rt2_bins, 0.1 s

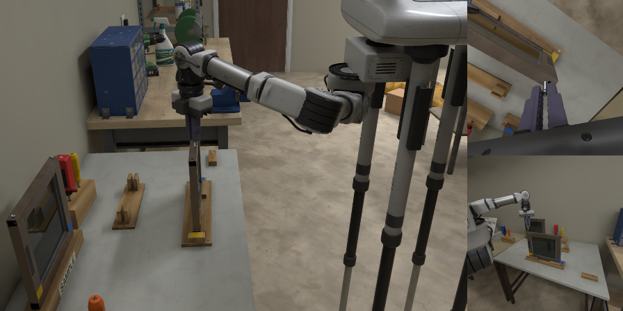R 692 104 331, 0 1 -100, -71 71 0, 8. Base. Camera 630 1258 852, -4 -89 -45, -100 5 -1

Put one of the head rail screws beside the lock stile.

0 128 129 127 128 128 128 255 128 128 128
